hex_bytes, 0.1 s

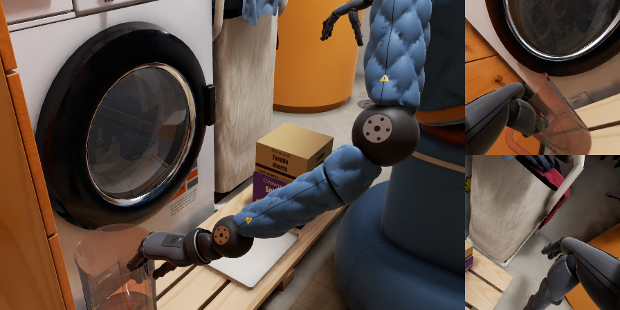R 345 375 1388, 0 100 0, -81 0 59, 96, tips 17 -13 122, 29 106 123, 6 107 125, -18 107 121. L -151 641 651, -34 93 10, 90 36 -26, 0, tips 17 -42 123, 25 -60 124, 6 -56 125, -14 -63 121. Camera 891, 0 50 87, 100 -1 0

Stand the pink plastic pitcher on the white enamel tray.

8008008008008008000008008008008008008008008008008008008008007FF7F7800800800FFF8077D47E27FF81D7F78008147F98018107FF
